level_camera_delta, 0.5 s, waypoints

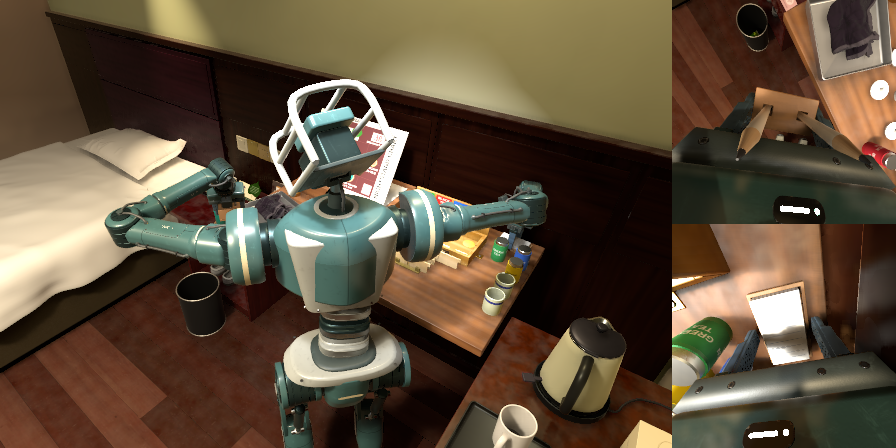R 644 928 1230, 0 100 2, 64 -1 77, 73. L -350 777 1194, -8 91 41, 98 0 20, 72. Base. Camera 1239, 0 57 82, 100 0 0

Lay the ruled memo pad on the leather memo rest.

R500442491499501501500 L500499500500500500490 B500500500
